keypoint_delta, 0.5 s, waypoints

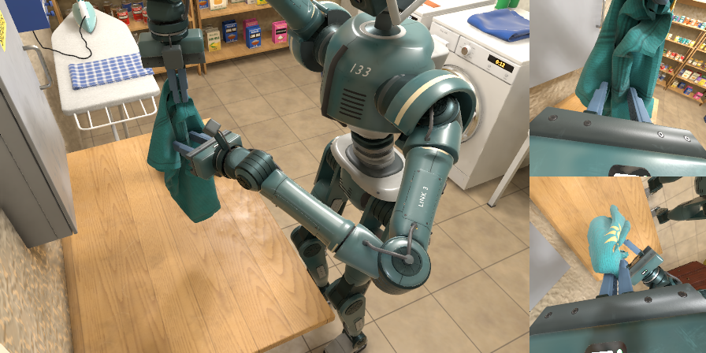R -166 417 690, 0 100 -1, 98 0 18, 5. L -172 538 698, -73 18 66, 66 -1 75, 36. Base. Camera 928, 0 68 74, 100 0 0

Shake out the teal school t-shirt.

R500500500504500501496500499 L493502511499500500499500499 B500500500
